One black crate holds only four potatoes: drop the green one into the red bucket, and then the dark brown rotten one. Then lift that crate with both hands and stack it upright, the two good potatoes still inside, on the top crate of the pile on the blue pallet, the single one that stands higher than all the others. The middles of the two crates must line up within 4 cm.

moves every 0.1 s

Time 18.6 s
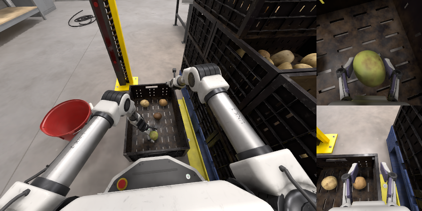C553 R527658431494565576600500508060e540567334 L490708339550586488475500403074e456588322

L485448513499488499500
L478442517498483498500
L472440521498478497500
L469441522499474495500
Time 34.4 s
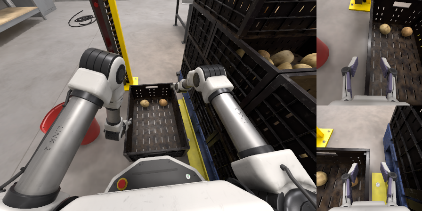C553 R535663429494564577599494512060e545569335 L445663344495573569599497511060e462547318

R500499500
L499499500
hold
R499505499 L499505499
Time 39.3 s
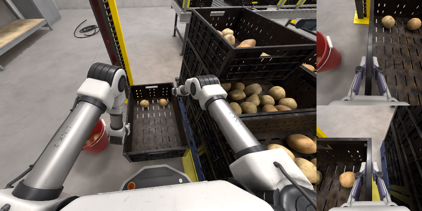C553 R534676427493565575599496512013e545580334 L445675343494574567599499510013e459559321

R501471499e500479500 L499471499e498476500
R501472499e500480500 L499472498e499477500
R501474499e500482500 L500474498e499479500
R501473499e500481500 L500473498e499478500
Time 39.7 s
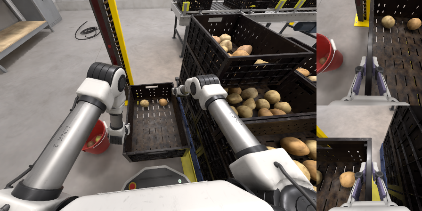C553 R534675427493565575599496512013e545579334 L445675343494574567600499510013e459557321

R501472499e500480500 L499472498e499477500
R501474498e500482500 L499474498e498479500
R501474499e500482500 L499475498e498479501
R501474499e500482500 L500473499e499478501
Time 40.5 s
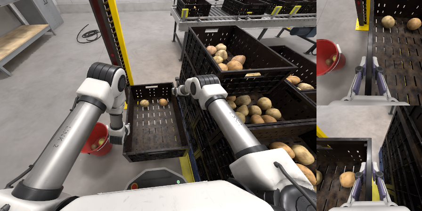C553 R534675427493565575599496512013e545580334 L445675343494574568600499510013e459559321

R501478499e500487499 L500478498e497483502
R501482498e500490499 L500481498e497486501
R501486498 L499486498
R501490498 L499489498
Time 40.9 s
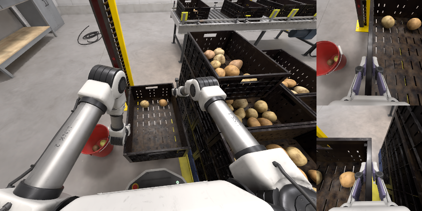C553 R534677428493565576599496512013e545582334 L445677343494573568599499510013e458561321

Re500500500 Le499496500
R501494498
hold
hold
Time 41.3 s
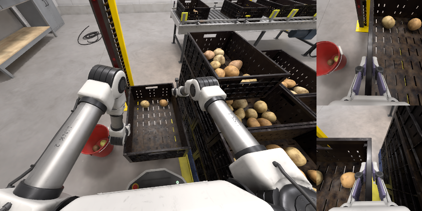C553 R534677428493565576599496512013e545582334 L445677343494573568599499510013e458561321

hold
hold
R501494498 L499494498
R501492498 L499492498
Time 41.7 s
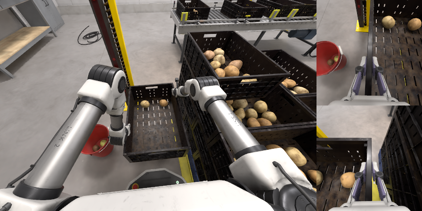C553 R534677427493565575599496512013e545582334 L445677343494573568599499510013e458561321

R501488498e500497500 L499488499e499492500
R501484498e500493500 L499484499e498488500
R501480499e500489500 L499480498e498484501
R501478498e500486500 L500477497e499482500
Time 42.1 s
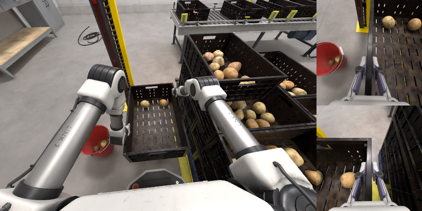C553 R534677427493565575599496512013e545582334 L445677343494573568599499510013e458561321

R501474498e500482500 L500473498e499477500
R502470498e500479500 L499470498e499474500
R501468498e500476500 L499468498e500472499
R501468498e500476500 L499468498e501472499
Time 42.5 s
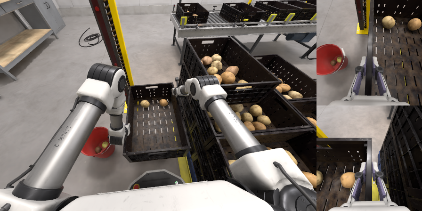C553 R534676427493565575599496512013e545581334 L445676343494574567599499510013e458559321

R501470498e500479500 L499470498e500475500
R501472498e500481500 L500472498e499477500
R501472498e500480500 L500472498e499476500
R501471498e500480500 L500471498e499475500
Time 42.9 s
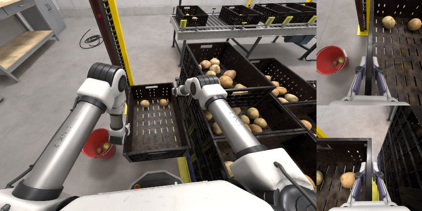C553 R534676427493565575599496512013e545581334 L445675343494574567599499510013e459560320

R501471498e500480500 L499471498e498476501
R501472498e500481500 L499472498e498476501
R501472498e500481500 L499472498e498476500
R501472498e500481500 L500473498e498477500
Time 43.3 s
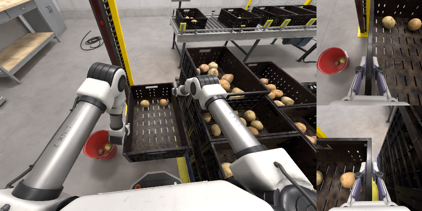C553 R534675427493565575599496512013e545581334 L445675343494574567600499510013e459560320

R501472498e500481500 L500472497e499477500
R501471498e500480500 L499471497e499476500
R501472498e500481500 L499472498e498476500
R501473498e500482500 L499474498e498478501
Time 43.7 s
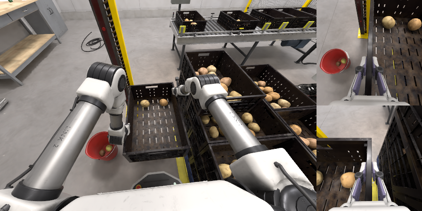C553 R534675427493565575599496512013e545579334 L445675343494573568599499510013e459558320

R501474498e500484500 L499474497e498478501
R501473498e500482500 L499473497e498477500
R501473498e500482500 L500473497e499477500
R501473498e500483500 L500473497e498478501
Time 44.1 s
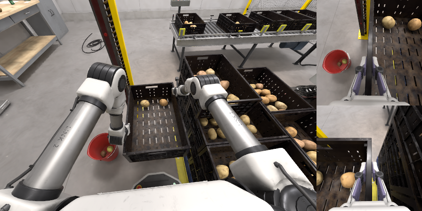C553 R534675427493565575599496512013e545581334 L445675342494573568599499510013e459560320

R501473497e500482500 L499472497e498476501
R501471497e500480500 L499471498e497475501
R501471497e500480500 L499472498e498476500
R501473498e500483500 L499473498e499478500
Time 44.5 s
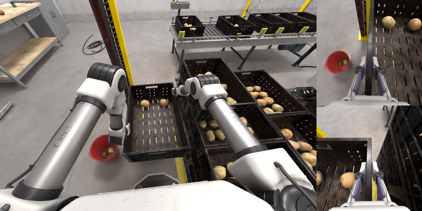C553 R534675427493565576599496512013e545581334 L445675342494573568599499510013e459560320

R501476498e500485500 L500475497e499479500
R501473498e500483500 L500473497e499477500
R501471497e500480500 L500471497e498476500
R501470497e500479500 L499471497e497475500
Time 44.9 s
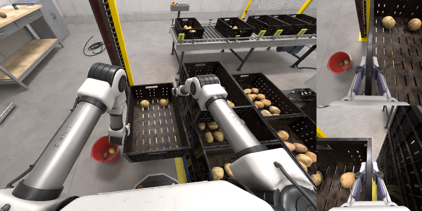C553 R534675427493565575599496512013e545580333 L445675342494573568599499510013e459559320

R501473497e500482500 L499473497e497477501
R501473498e500482500 L499473498e497477501
R501472498e500481500 L499471498e498475500
R501471498e500481500 L499471498e498475500
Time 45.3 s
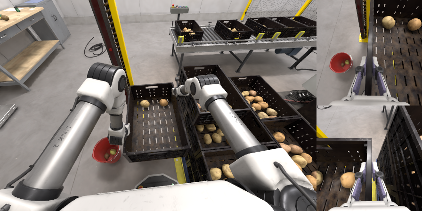C553 R534676427493565575599496512013e545580333 L445675342494574568599499510013e459559320

R501472497e500481500 L500472497e499477500
R501473497e500483500 L500474497e498478501
R501476497e501486499 L500477497e496481502
R501480497e501490499 L499480497e495484502
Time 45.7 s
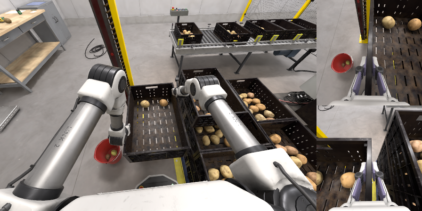C553 R534676427493565576599496512013e545581334 L445676342494573568599499510013e458560320

R501484497 L499484497
R501488497e500497500 L499487497e498490500
hold
hold
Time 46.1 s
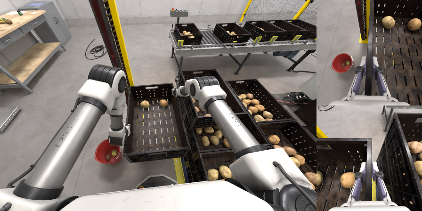C553 R534677427493565576599496512013e545582333 L445677342494573568599499510013e458561321

hold
hold
hold
R503488497502500498500 L499488499501499499500
R505480497 L498480502501500499500
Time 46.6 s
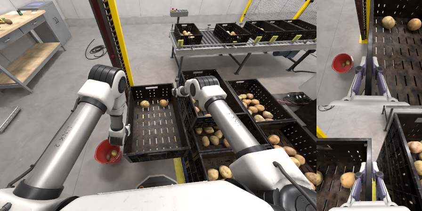C553 R534677427493565575599496512013e545581333 L445677342494573568599499510013e458560320

R506471497502501498500 L498472504502501499500
R508466497502502498500 L497467506502502499500
R510460497501503498500 L497461509502503499500
R512454497501504498500 L497455513502504499500
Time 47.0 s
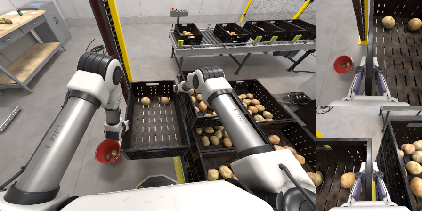C553 R537668427496565576600496508013e546569333 L444667345497574567600498506013e457548318

R515449497501505498500 L497449517502505499500
R519445497502506498500 L497445521502506499500
R523445497502507498500 L499445526503507499500
R526446497501508498500 L501446530504508499500
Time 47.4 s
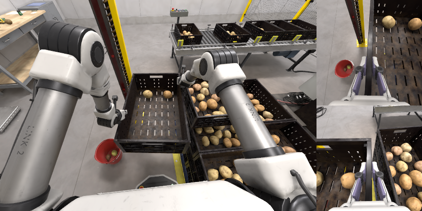C553 R544647426504565576600496498013e547552331 L444647355504574567600498496013e453529311

R531450499501509499500 L505449534505509500500
R535456499501510499500 L510454538505510500500
R541464500501511500500 L516462542505511500500
R546471500501511500500 L521469545506511499500
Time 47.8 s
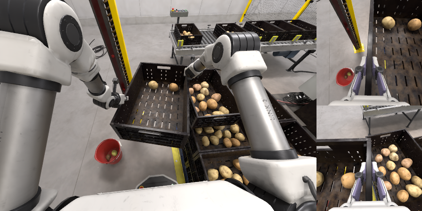C553 R557630427515565575598497482013e553540328 L448631370514572568598498482013e449518305

R548481500501512500500 L524478548507512499500
R549489498500512500500 L526486549507513499500
R548498495500513500500 L527494548506513499500
R547501493500513500500 L529498546506513498500
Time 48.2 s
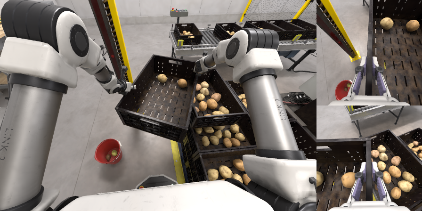C553 R576627428527565571594500465013e563539328 L459628390526569568593499464013e449524308

R548502491500512500500 L533499542505512498500
R549501491500511500500 L537498538505510498500
R552499491500510499500 L542496534504509498500
R553498492500509499500 L545495530504508498500
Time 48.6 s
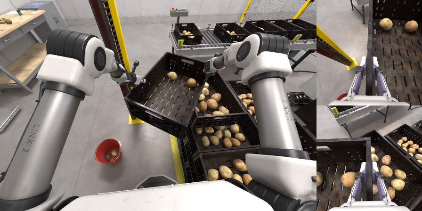C553 R596629426537565566587500451013e573543327 L474630407537567564587500450013e453537314

R554497492500508500500 L547494527503507498500
R553498493500507499500 L548495524503506498500
R549501494500506499500 L545499521503504498500
R544505495501505499500 L541503517503503499500
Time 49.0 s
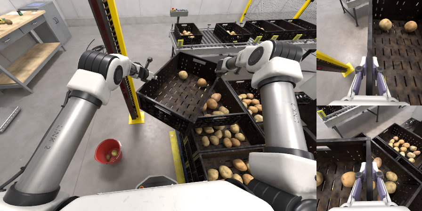C553 R615630425543566562582500443013e583547326 L492631416543566561582500442013e459550318

R535510495 L532509513503502499500
R525515495500502499500 L523513508503502498500
R514517494 L512515503
R506515494500501499500 L504513500
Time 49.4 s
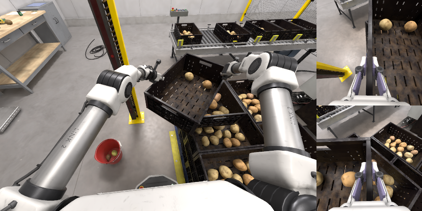C553 R628637425545565561580501440013e588557327 L505638422546566560579500439013e461567319

R501510493 L499508498
R498505492 L497504496
R498500495
L496497496
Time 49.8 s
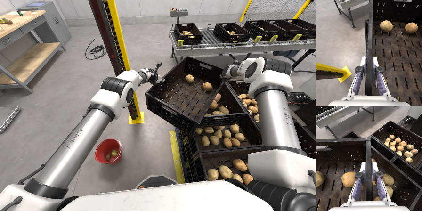C553 R630642425546566560580500439013e589560328 L507643423546565560579500439013e462573320

hold
hold
R498497495500500500500
hold
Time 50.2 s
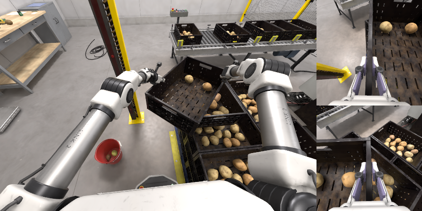C553 R630642426546566560579500439013e589560329 L507643423547565560579500439013e462573321

hold
L497497496
R498499495500500500540
R498499495500500500540
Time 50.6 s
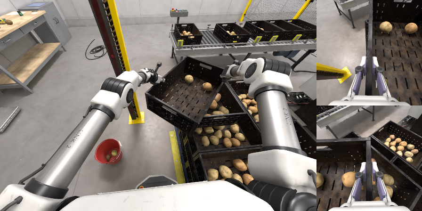C553 R630641426545566560580500440013e589560328 L507643423547565560579500439013e462573321

R498499495500500500540
R497500495500500500539
hold
hold
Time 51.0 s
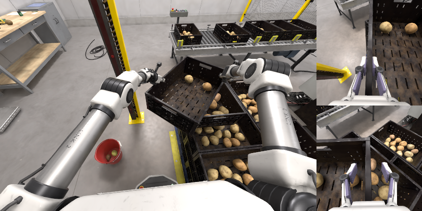C553 R631642426545566560580501439065e589561329 L507643424547565561579500439013e461573321

hold
R496491497501500499500
R495480498501499498500
R487468496499495499500
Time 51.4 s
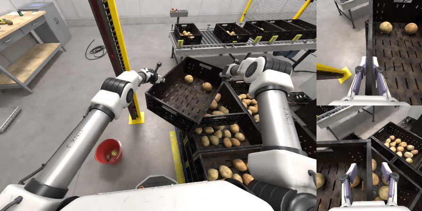C553 R630639426546565561580500440065e588558328 L507643424547565561579500439013e461573321

R478462493497490501500
R466464487495484502500
R457472482494479502500
R450481477494476502500
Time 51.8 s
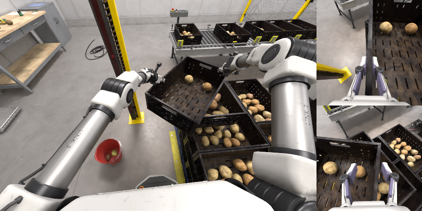C553 R619626424532569564590498457065e590542324 L507643424547564561579500439013e461574321

R448488474495476503500
R448492471496476503500
R449495469497476502500
R458498473498480502500
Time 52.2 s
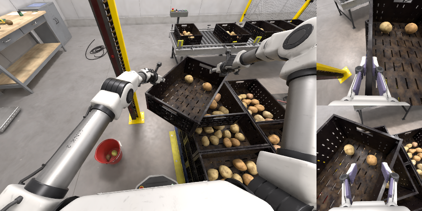C553 R599621416509573567599499488065e590530318 L507643424547564561579500439013e461574321

R472501479499487502500
R481502484499492501500
R485502486499493501500
R485502487499494501500
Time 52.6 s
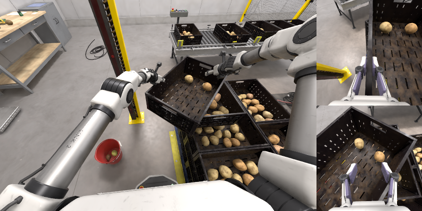C553 R591621411499575566600500502065e591527315 L507643424547564561579500439013e461573321

R485501487500494501500
R485500488500494500500
R486500488501494500500
R479501483501491500500
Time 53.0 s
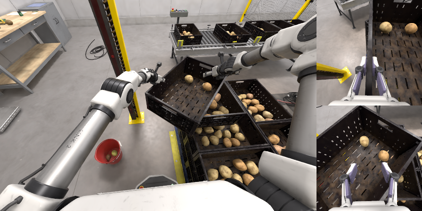C553 R587621409494575566600500509065e591525314 L507643424547564561579500439013e461574321

R466501474501485500500
R455500468502481500500
R451501465502479500500
R451501464501479500500
